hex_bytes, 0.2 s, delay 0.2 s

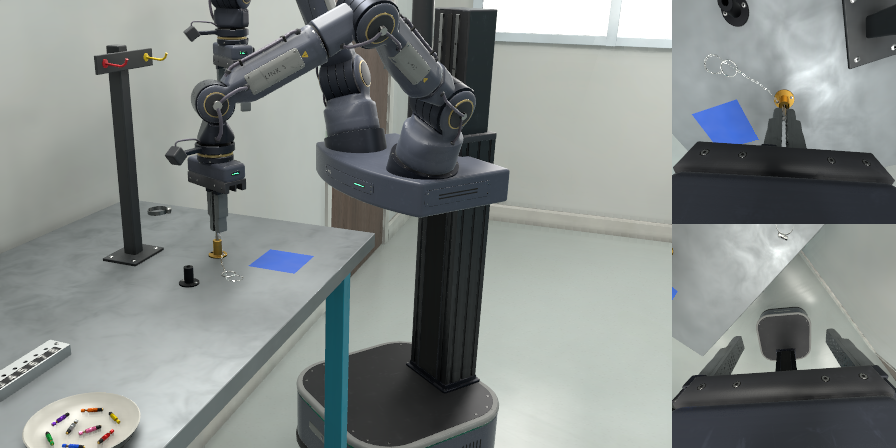R -216 252 1535, 0 100 0, -51 0 86, 110. L -208 424 1220, 0 100 0, -72 0 70, 5. Camera 483, 0 33 95, 100 -1 0

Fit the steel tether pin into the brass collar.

8008008008008008000008008008088008008009EC
